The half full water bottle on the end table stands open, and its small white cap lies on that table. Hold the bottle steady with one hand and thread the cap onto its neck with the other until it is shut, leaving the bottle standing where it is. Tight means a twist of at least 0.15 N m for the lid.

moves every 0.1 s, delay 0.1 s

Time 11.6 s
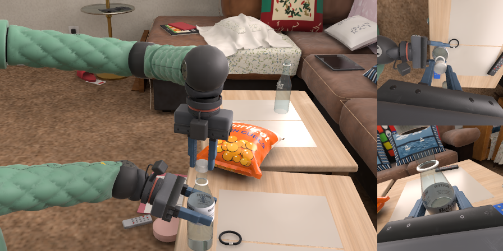C527 R517645423595526481480500402059e372584360 L510617425500600500596500472029e466592539

L499508500
L499506500
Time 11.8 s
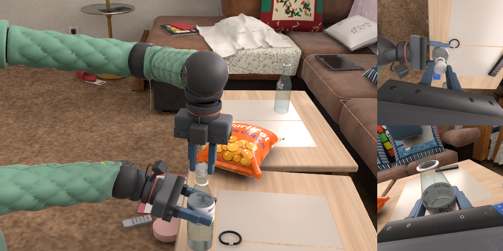C527 R517645423595526481480500402059e372584360 L510620425500600500596500472029e466593539

L499505500
L499505500
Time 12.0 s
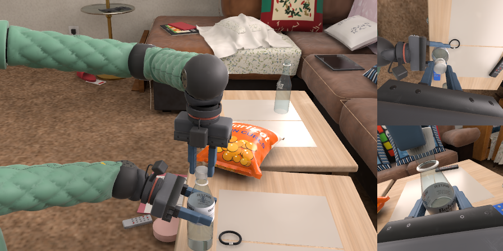C527 R517645423595526481480500402059e372584360 L510621425500600500596500472029e466594539

L499503500
L499503500
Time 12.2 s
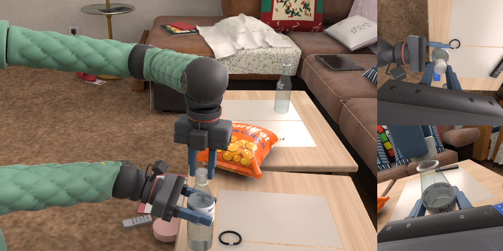C527 R517645423595526481480500402059e372584360 L510623425500600500596500472029e466594540

hold
hold
